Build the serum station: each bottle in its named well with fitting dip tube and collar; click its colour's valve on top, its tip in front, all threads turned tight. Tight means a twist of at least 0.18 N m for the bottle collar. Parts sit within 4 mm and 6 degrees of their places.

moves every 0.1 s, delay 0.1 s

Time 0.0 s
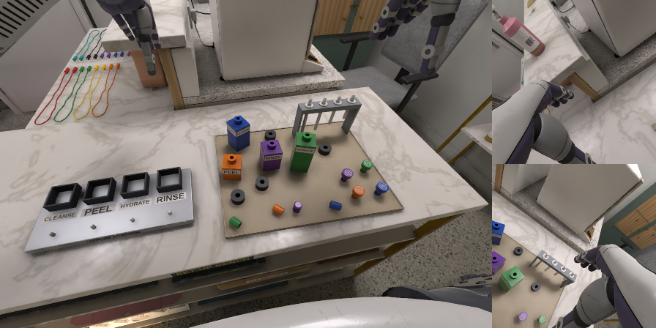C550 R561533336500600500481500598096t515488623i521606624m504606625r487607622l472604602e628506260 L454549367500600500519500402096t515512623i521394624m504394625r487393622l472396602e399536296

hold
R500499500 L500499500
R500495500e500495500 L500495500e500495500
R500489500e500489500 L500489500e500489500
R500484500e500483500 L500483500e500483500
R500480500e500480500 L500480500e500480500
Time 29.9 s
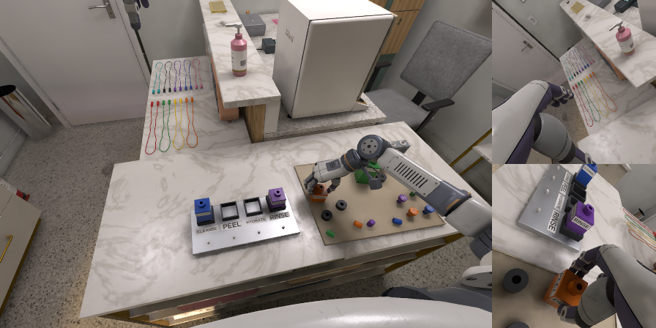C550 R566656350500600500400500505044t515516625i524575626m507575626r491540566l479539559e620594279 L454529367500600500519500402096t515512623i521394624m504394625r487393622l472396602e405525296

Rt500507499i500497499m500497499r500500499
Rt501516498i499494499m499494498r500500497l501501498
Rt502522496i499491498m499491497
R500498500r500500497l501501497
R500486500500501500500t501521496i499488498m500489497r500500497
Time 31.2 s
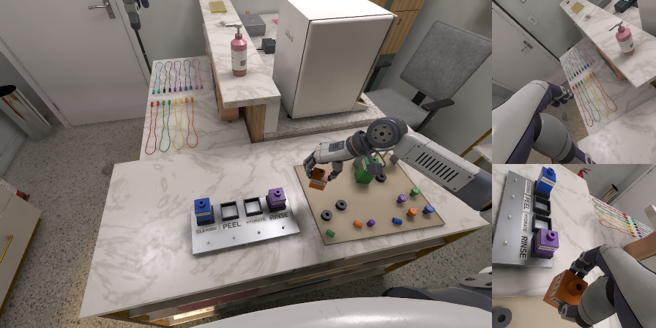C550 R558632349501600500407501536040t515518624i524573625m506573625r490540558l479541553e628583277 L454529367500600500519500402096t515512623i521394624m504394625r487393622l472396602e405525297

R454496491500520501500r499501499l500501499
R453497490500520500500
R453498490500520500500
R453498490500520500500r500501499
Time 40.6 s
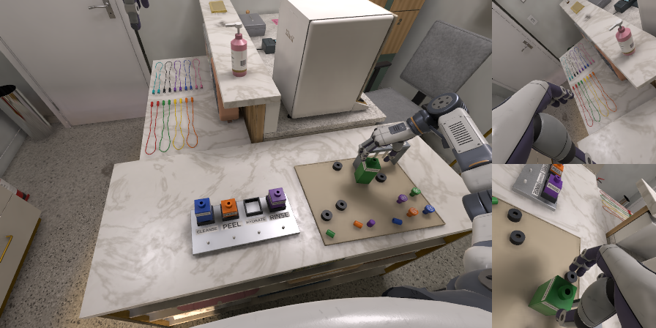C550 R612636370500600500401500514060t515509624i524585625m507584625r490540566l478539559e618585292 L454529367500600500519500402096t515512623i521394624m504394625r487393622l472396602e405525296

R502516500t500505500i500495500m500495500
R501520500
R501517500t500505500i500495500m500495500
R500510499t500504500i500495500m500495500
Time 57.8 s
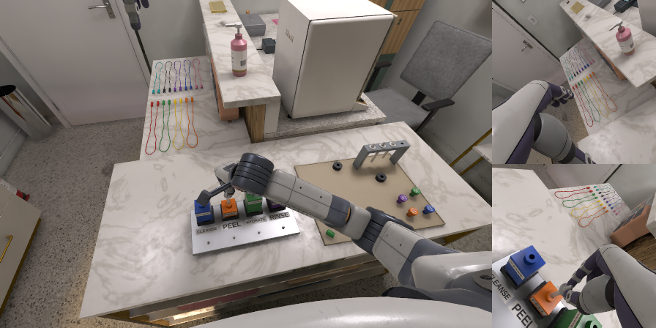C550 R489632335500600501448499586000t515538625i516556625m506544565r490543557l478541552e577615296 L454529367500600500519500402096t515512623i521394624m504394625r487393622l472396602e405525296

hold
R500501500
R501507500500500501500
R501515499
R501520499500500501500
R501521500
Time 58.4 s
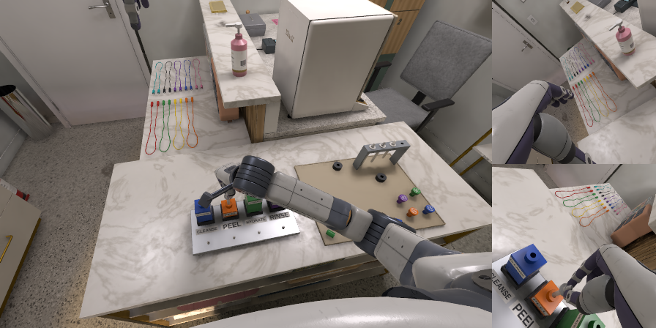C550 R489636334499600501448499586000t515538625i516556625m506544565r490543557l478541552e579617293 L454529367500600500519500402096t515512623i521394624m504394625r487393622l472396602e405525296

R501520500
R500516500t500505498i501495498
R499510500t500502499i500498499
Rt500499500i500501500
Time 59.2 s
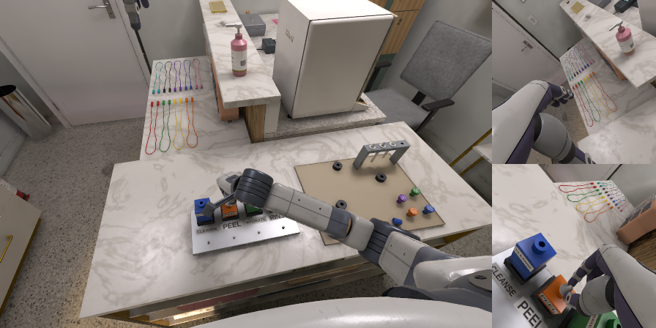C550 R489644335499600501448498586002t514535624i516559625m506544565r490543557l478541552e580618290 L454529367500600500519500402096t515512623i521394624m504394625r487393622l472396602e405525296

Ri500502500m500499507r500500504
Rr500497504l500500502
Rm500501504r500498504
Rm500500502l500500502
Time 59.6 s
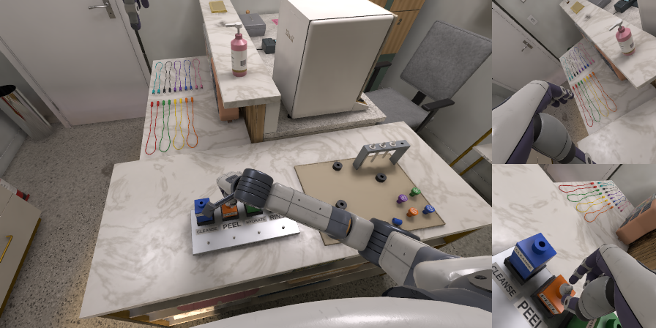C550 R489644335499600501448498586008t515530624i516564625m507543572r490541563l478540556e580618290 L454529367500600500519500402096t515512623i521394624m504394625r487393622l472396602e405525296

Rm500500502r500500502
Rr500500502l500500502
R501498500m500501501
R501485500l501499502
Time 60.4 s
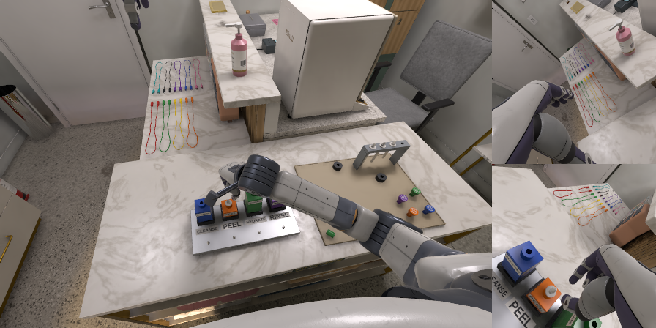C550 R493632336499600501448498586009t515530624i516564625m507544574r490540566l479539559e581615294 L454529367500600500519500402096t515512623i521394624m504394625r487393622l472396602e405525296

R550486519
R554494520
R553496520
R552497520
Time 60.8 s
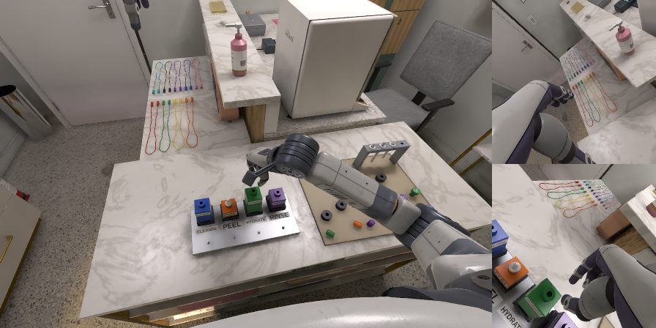C550 R513626343499600501448498586009t515530624i516564625m507544574r490540566l479539559e597607293 L454530367500600500519500402096t515512623i521394624m504394625r487393622l472396602e405525296

R553496520
R554496520
R554496520
R554496520
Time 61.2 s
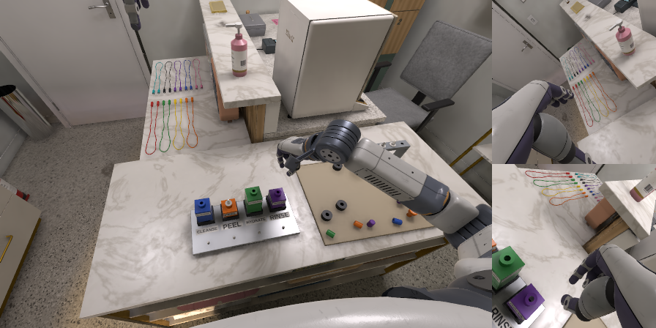C550 R538625352499600501448499586009t515530624i516564625m507544574r490540566l479539559e618594284 L454530367500600500519500402096t515512623i521394624m504394625r487393622l472396602e405525296

R553496520
R552496520
R553496520
R553495521
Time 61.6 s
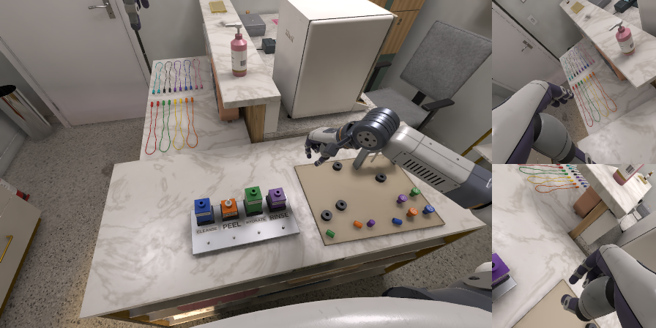C550 R557623359499600501448498586009t515530624i516564625m507544574r490540566l479539559e626584279 L454530367500600500519500402096t515512623i521394624m504394625r487393622l472396602e405525296

R554496521
R553496520
R553496519499500499500
R553496520
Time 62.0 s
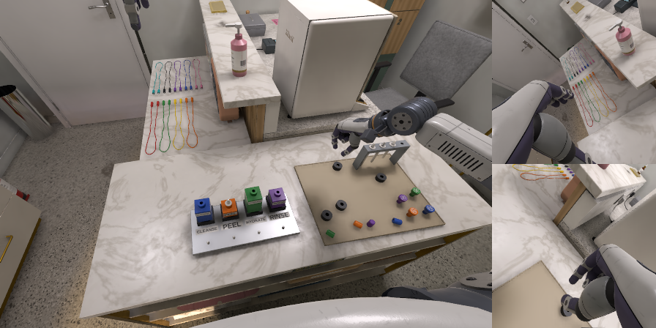C550 R582621368499600500448499586009t515530624i516564625m507544574r490540566l479539559e632573275 L454530367500600500519500402096t515512623i521394624m504394625r487393622l472396602e405525296

R553496520
R553497520
R553496520
R553496520
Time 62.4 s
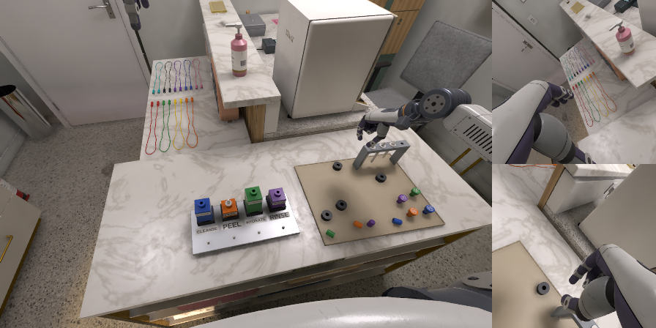C550 R604620377499600500448499586009t515530624i516564625m507544574r490540566l479539559e632573277 L454530367500600500519500402096t515512623i521394624m504394625r487393622l472396602e405525296

R554496520
R554496520
R552498520
R547510518
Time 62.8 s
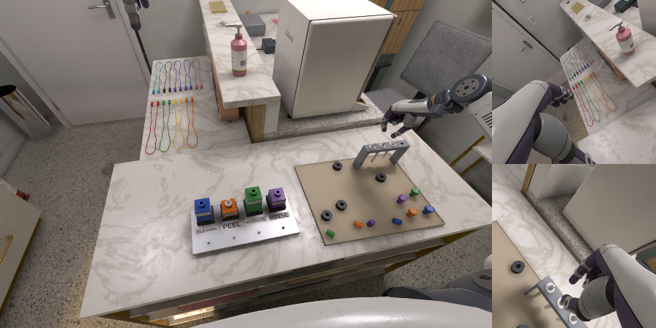C550 R626618385499600500448499586009t515530624i516564625m507544574r490540566l479539559e626575286 L454530367500600500519500402096t515512623i521394624m504394625r487393622l472396602e405525296

R538523515
R523529508
R509528503
R502518500
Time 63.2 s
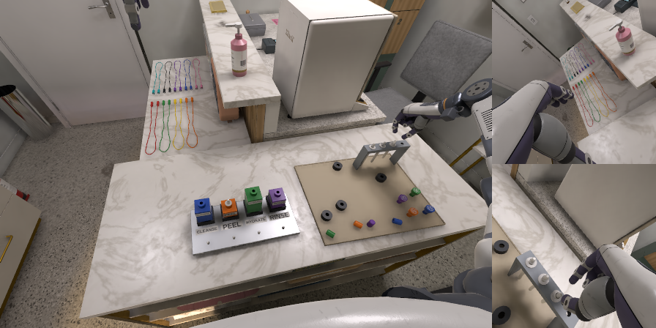C550 R636627388499600500448499585009t515530624i516564625m507544574r490540566l479539559e620576295 L454530367500600500519500402096t515512623i521394624m504394625r487393622l472396602e405525296

hold
hold
R500500500
R500501500
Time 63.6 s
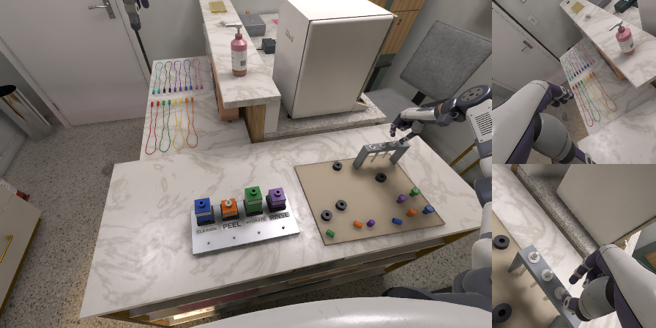C550 R637630388499600500448500586009t515530624i516564625m507544574r490540566l479539559e619578296 L454529367500600500519500402096t515512623i521394624m504394625r487393622l472396602e405525297

R500506501
R501511501499500499500t500505500i500496500
R500513501
R500512500t500505500i500496500
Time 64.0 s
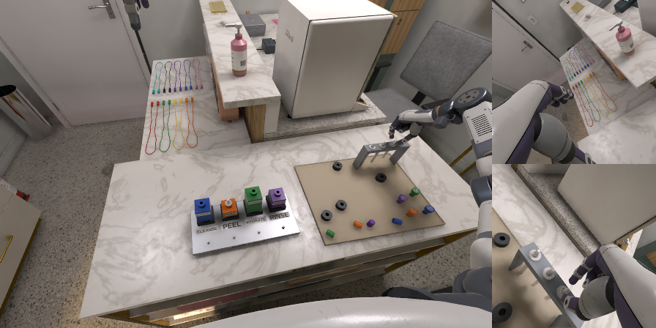C550 R637633389500600499448501586004t515533624i516561625m507544574r490540566l479539559e618579297 L454530367500600500519500402096t515512623i521394624m504394625r487393622l472396602e405525296

R500508500500501500500t500505500i501496500
Rt500504500i501496500
Rt499500500i500496500
Rt500502499i500499499
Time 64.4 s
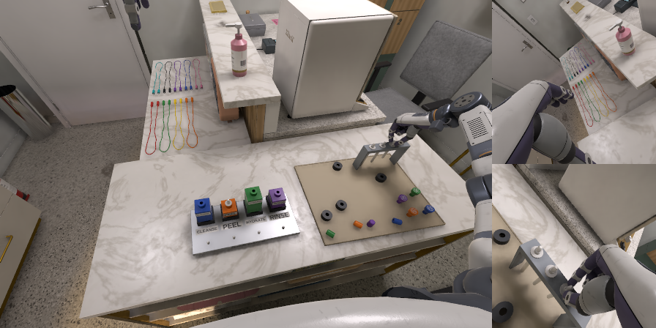C550 R637635389500600499449501586000t516537625i516558626m507544574r490540566l479539559e617579297 L454530367500600500519500402096t515512623i521394624m504394625r487393622l472396602e405525296

Rt500506498i500495498m500500499r500500498l500500499
Rt501509497i501495498m500500497r500500497l500500497
Ri501494498l501500497
Rt501507498m500500497r500500497
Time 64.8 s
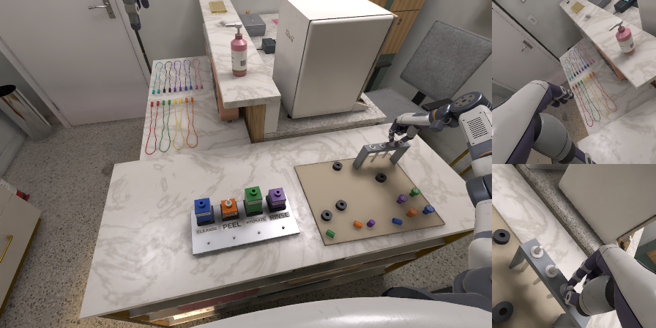C550 R637635389500600499449501586000t515538624i516557625m507544572r490540564l479539557e617579297 L454530367500600500519500402096t515512623i521394624m504394625r487393622l472396602e405525296

Rm500500497r500500497l501501498
Rm500500497l500500498
R500498500m500500497r500500497l500500498
R500486500m500500497l500500498
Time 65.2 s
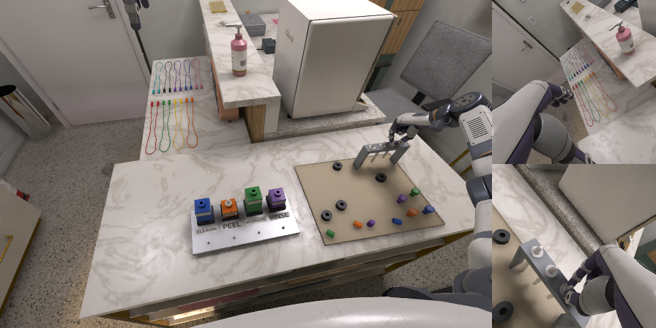C550 R637635389500600499449501586000t515538624i516557625m507544569r491540561l479540555e617579297 L454530367500600500519500402096t515512623i521394624m504394625r487393622l472396602e405525296

R500471500
R500456500m500500497r499501498l500501499
R498448499
R489451495e516484487
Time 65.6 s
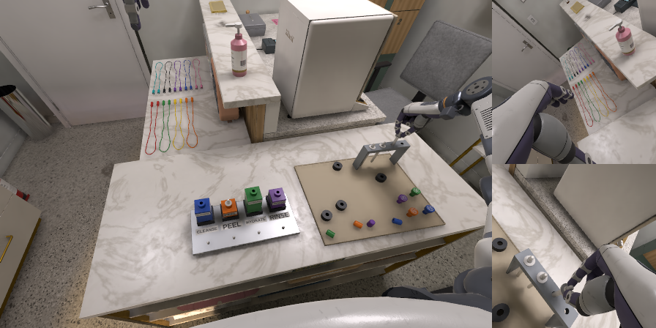C550 R637622389501600499449501586000t515538624i516557625m507544565r490541559l479540553e620576295 L454530367500600500519500402096t515512623i521394624m504394625r487393622l472396602e405525296

R478459491
R464476484r500502499l500501499
R454490480
R449499478
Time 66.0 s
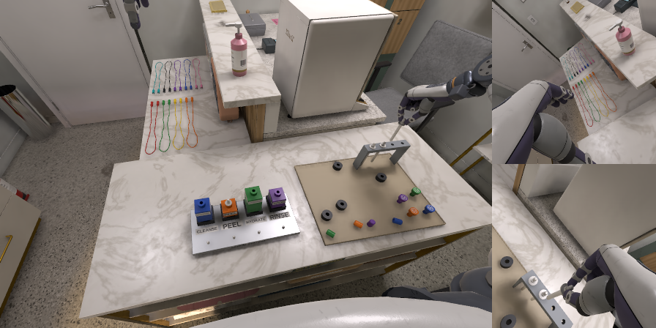C550 R626608384501600499449501586000t515538624i516557625m507544564r490542558l478541552e627571287 L454529367500600500519500402096t515512623i521394624m504394625r487393622l472396602e405524296

R447500478
R447499478
R448499478
R448499478
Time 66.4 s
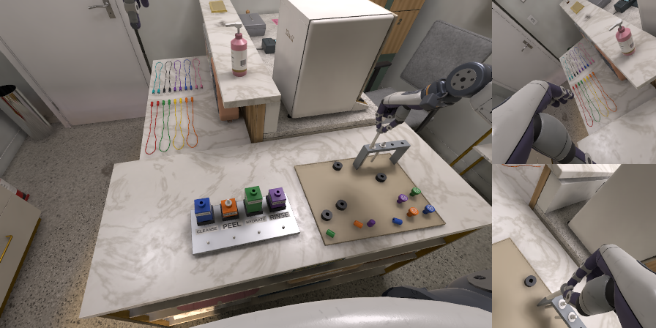C550 R602607374501600499449501586000t515538624i516557625m507544564r490543557l478542552e634566275 L454529367500600500519500402096t515512623i521394624m504394625r487393622l472396602e405525296

R448500478
R448500478
R448500478
R448499478
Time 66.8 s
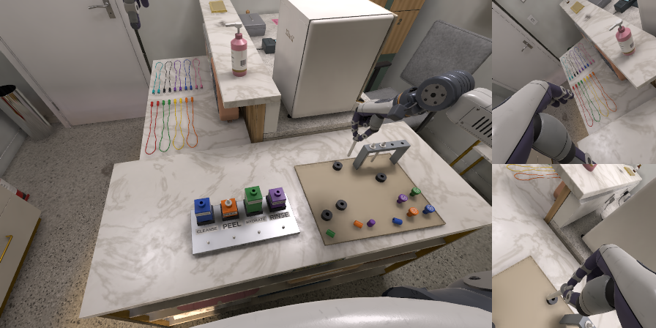C550 R583607366501600499449501586000t515538624i516557625m507544564r490543557l478542552e635564274 L454529367500600500519500402096t515512623i521394624m504394625r487393622l472396602e405525296

R449499478
R449500478
R449500478
R448500478
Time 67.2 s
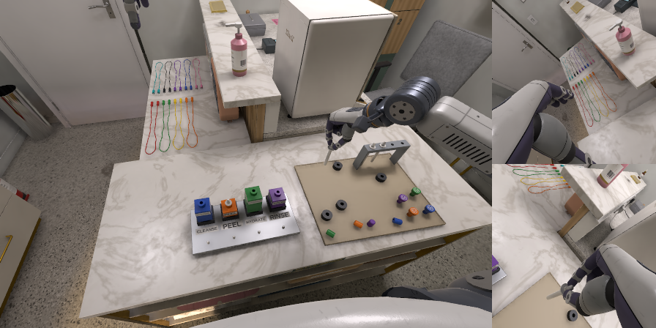C550 R562607357501600499449501586000t515538624i516557625m507544564r490543557l478542552e632570277 L454529367500600500519500402096t515512623i521394624m504394625r487393622l472396602e405524296

R448499478
R448499478
R449502478
R456513481
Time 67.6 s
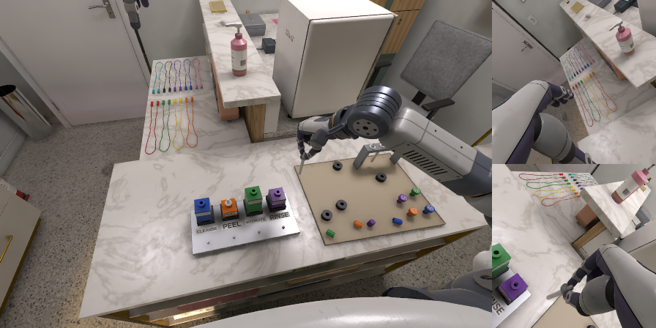C550 R540607348500600500449501586000t515538624i516557625m507544564r490543557l478542552e623582287 L454529367500600500519500402096t515512623i521394624m504394625r487393622l472396602e405524296

R464524484
R479530490
R493528496
R500518499
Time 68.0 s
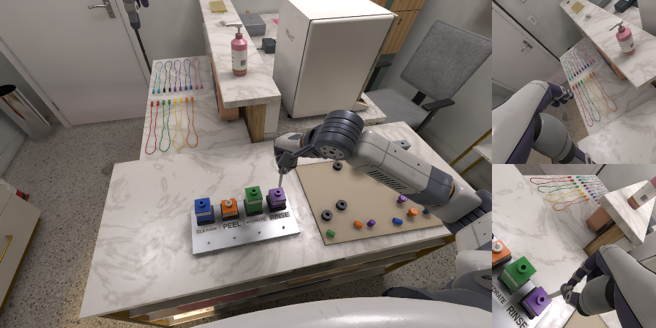C550 R528618342501600499449501586000t515538624i516557625m507544564r490543557l478542552e614594290 L454529367500600500519500402096t515512623i521394624m504394625r487393622l472396602e405524296

hold
R500500500
hold
R499501500
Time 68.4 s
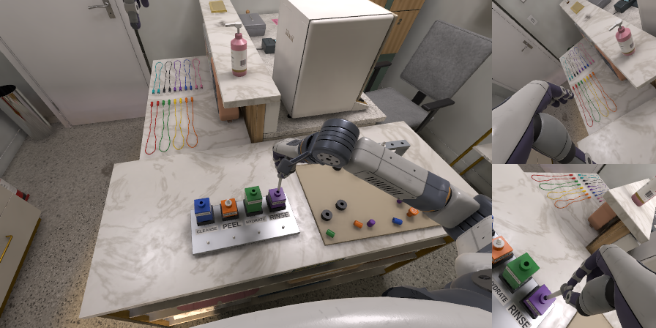C550 R528619342500600499449501586000t515538624i516557625m507544564r490543557l478542552e614594290 L454529367500600500519500402096t515512623i521394624m504394625r487393622l472396602e405525296

R499505500
R499509500
R500511500
R500511500
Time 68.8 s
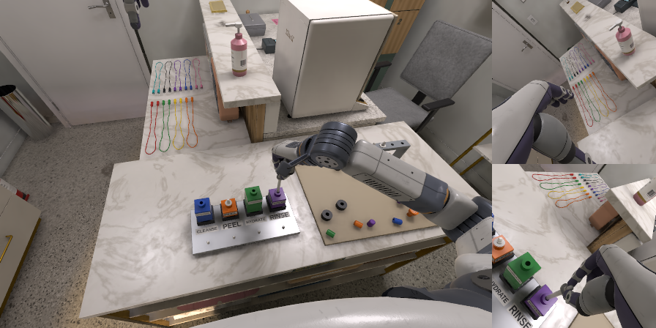C550 R528622342500600499449501586000t515538624i516557625m507544564r490543557l478542552e613595289 L454529367500600500519500402096t515512623i521394624m504394625r487393622l472396602e405525296

R500507500
R500503500
hold
hold
R501509499501500500500e504498496
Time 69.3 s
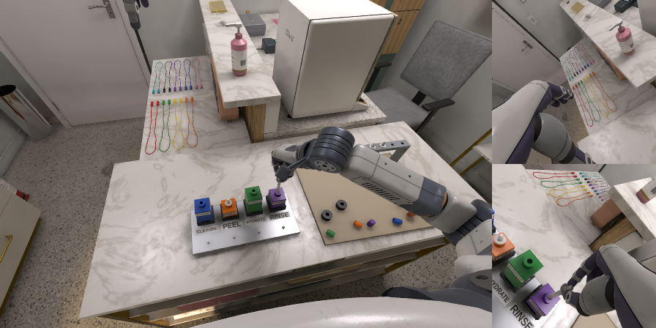C550 R528624342500600499449501586000t515538624i516557625m507544564r490543557l478542552e614596288 L454529367500600500519500402096t515512623i521394624m504394625r487393622l472396602e405525296

R502518498502500501500
R502526498502500501500
R501529498
R500528499
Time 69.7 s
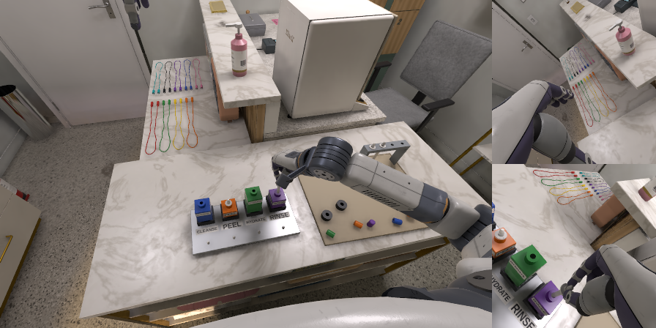C550 R528631342500600501449499586000t515538624i516557625m507544564r490543557l478542552e615596285 L454529367500600500519500402096t515512623i521394624m504394625r487393622l472396602e405525296

R500523500t501504499i501496499
R499513500t500501500i500499500
R500505500t500499500i500501500
Rt500497500i499503500
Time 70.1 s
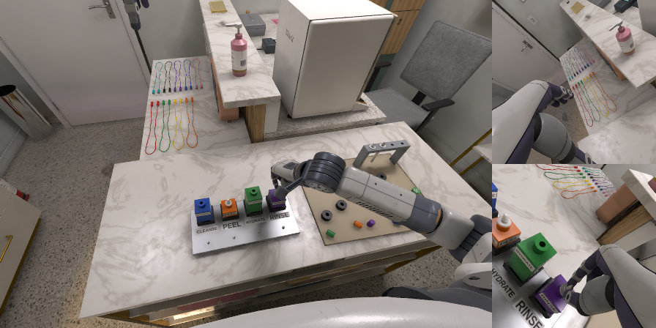C550 R528640342499600501449498586000t515537624i516557625m507544564r490543557l478542552e615599282 L454529367500600500519500402096t515512623i521394624m504394625r487393622l472396602e405525296

Rt500496500i499504500
hold
Rt500496500m500500502r500500502l500499502
Ri500502500m500499505l500500503
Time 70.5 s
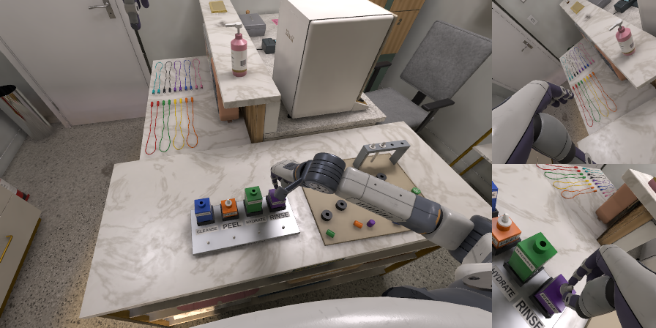C550 R528640342499600501449498586004t515534624i515561625m507544564r490543557l478542552e615599282 L454529367500600500519500402096t515512623i521394624m504394625r487393622l472396602e405525296

Rm500500504r500497504l501498505
Rt500499500r500499503l500500503
Rt500499500m499500502l500500502
Rr500500502l500500502
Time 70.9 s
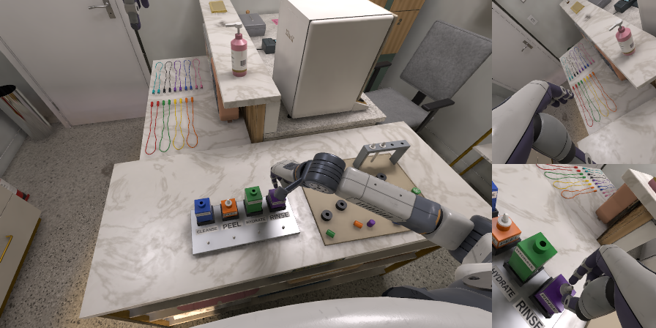C550 R528640342499600501449498586007t515531624i516563625m507544569r490541562l478540557e615599282 L454529367500600500519500402096t515512623i521394624m504394625r487393622l472396602e405525296

Rm500500502r500500502
Rm500500502r500500502
Rm500500502r500500502l501500501
R500498500m500500502r500500502
R500485500m500500502l500499501
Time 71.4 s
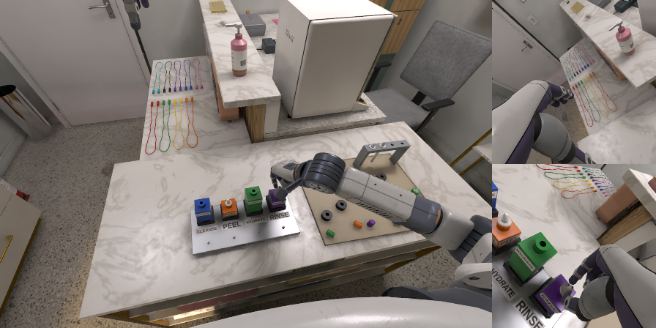C550 R528640342499600501449499586008t515530624i516563625m506543572r490541564l479540559e615599282 L454529367500600500519500402096t515512623i521394624m504394625r487393622l472396602e405525296

R503472502m500500502r500499501l500499501
R516468509
R532473515
R544482520
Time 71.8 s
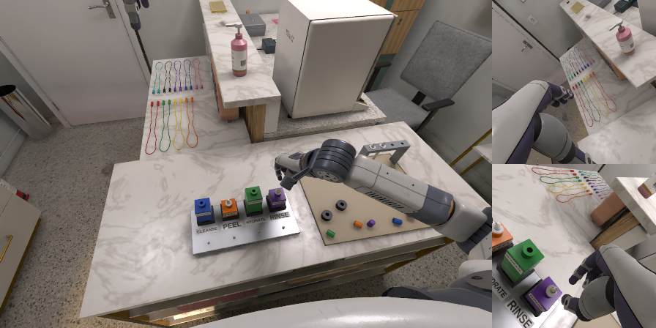C550 R532630344500600502449498586008t515530624i516563625m506543574r490540566l478539560e617595284 L454529367500600500519500402096t515512623i521394624m504394625r487393622l472396602e405525296

R549489523
R550494523
R550494524
R550494524
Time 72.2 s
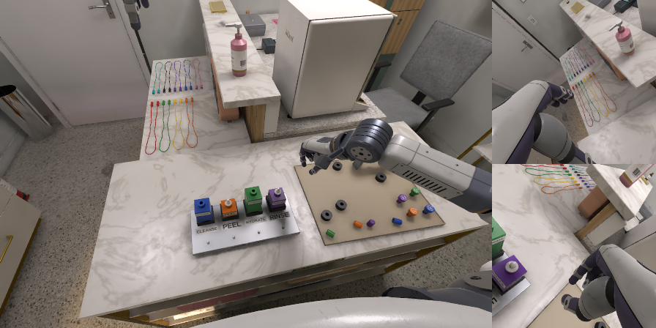C550 R555625354499600501449499586008t515530624i516563625m506543574r490540566l478539560e630577278 L454529367500600500519500402096t515512623i521394624m504394625r487393622l472396602e405525296

R550493524
R550493523
R550494523
R550494523
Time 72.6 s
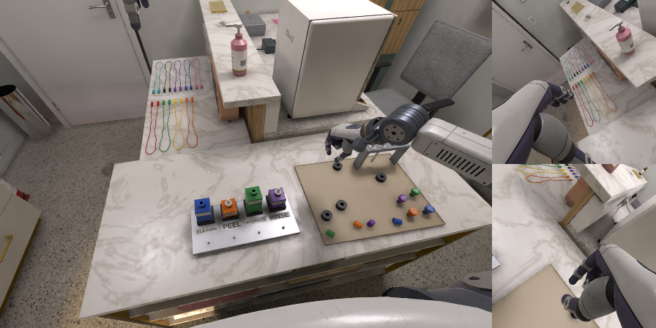C550 R575622363499600501449499586008t515530624i516563625m506543574r490540566l478539560e634567274 L454529367500600500519500402096t515512623i521394624m504394625r487393622l472396602e405525296

R550494524499500499500
R550494523
R550494523
R550495523
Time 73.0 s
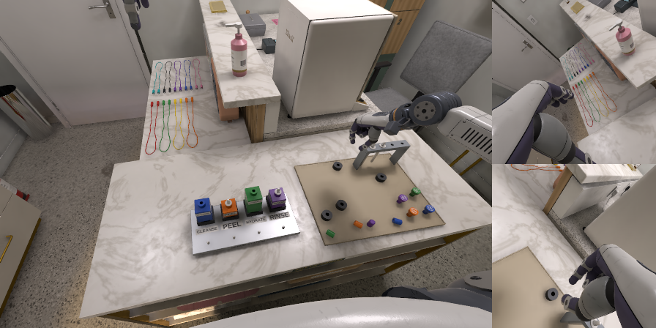C550 R597620373500600500449500586008t515530624i516563625m506543574r490540566l478539560e634566275 L454529367500600500519500402096t515512623i521394624m504394625r487393622l472396602e405525296

R549494524
R550494524
R549497523
R544509520
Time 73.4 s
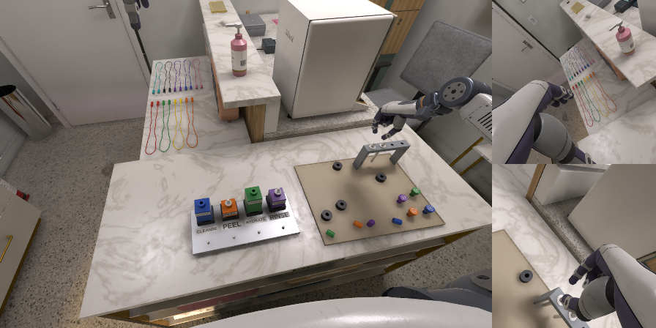C550 R617617382499600500449499586008t515530624i516563625m506543574r490540566l478539560e630571282 L454529367500600500519500402096t515512623i521394624m504394625r487393622l472396602e405525296

R535521516
R522528510499500499500
R509527504
R501517500
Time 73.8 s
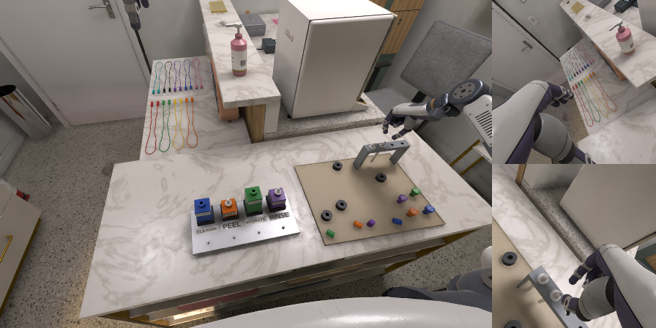C550 R627627387499600499449500586008t515530624i516563625m506543574r490540566l478539560e624577289 L454529367500600500519500402096t515512623i521394624m504394625r487393622l472396602e405525296

hold
hold
hold
R501507501
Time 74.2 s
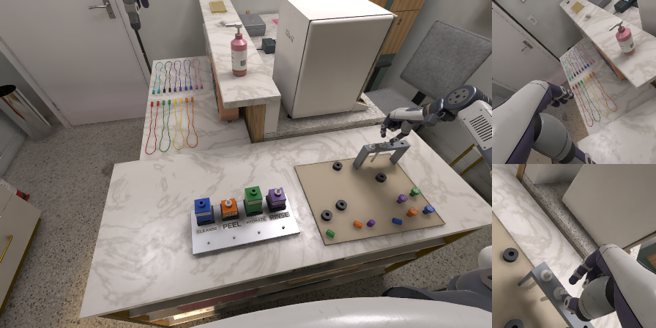C550 R627629387500600500449500586008t515530624i516563625m506543574r490540566l478539560e624577289 L454529367500600500519500402096t515512623i521394624m504394625r487393622l472396602e405525297

R501513502501499500500t500504500i500496500
R501516501
R500514500t500504500i500495500
R500509500t500504500i501495500
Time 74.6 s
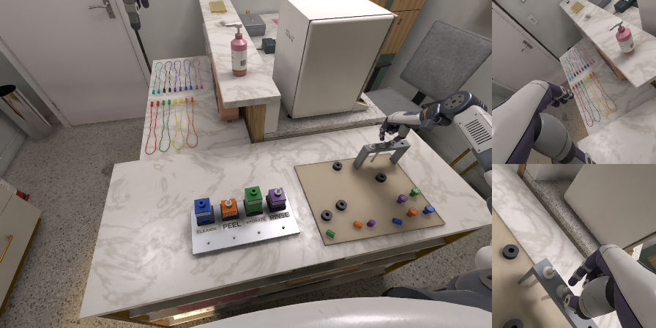C550 R627634387500600500448500585002t515534624i516559625m506543574r490540566l478539560e623580289 L454529367500600500519500402096t515512623i521394624m504394625r487393622l472396602e405525296

Rt500504500i501495500
R500500500t500504500i501495500
Rt500502499i500498499
Rt501506498i501494498m500500498r500501498l501500498
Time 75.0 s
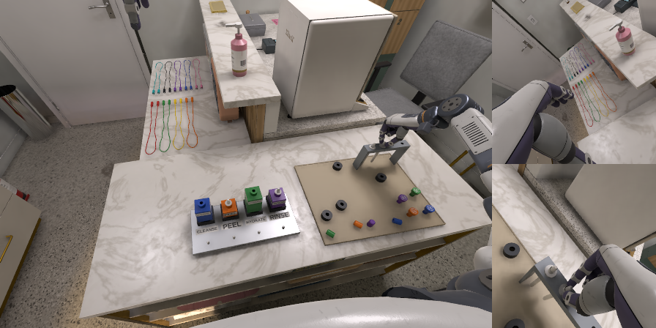C550 R627635387500600501448500585000t515536625i516556626m506543574r490540566l478539560e622580290 L454529367500600500519500402096t515512623i521394624m504394625r487393622l472396602e405525296

Ri501494497m500500497r500500497
R500500500500501500500t501507498i501493498m500500497r500500497l501500497
Rm500500497r500500497
Rt500507498m500500497r500500497l500500497
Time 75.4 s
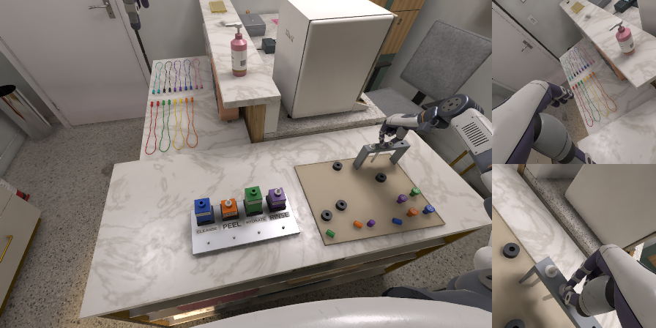C550 R627635387500600501449500586000t515537624i516555625m506543571r490540563l479539557e623580289 L454529367500600500519500402096t515512623i521394624m504394625r487393622l472396602e405525296

Rm500500497r500500497
R500498500m500500497r500500497l500501498
R500487500
R500472500t501507498m500500497r500501498l500501498
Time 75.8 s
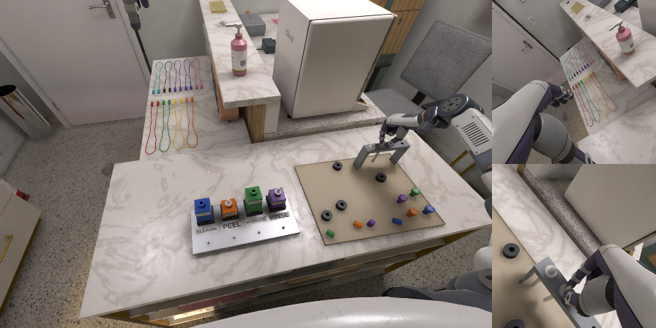C550 R627633387500600500449500586000t515537624i516555626m506543567r490540559l479540554e623579289 L454529367500600500519500402096t515512623i521394624m504394625r487393622l472396602e405525296

R500457500e510480497
R500449499
R500443500500499500500m500501499r499502499l500501499
R497446499500497500500
